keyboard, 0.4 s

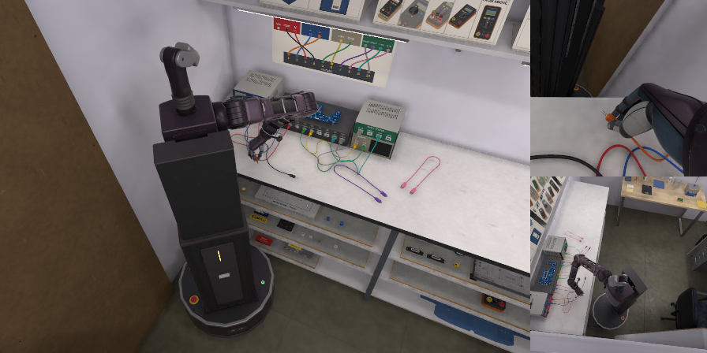R -80 1271 1211, -3 99 -15, -93 -8 -36, 6, tips 14 29 104, 16 48 106, 2 47 106, -11 42 102, -23 42 92. Base. Camera 2125, -2 76 65, 100 3 0

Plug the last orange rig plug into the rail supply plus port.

> a8 r42 w56 i5 q33 l5 x6
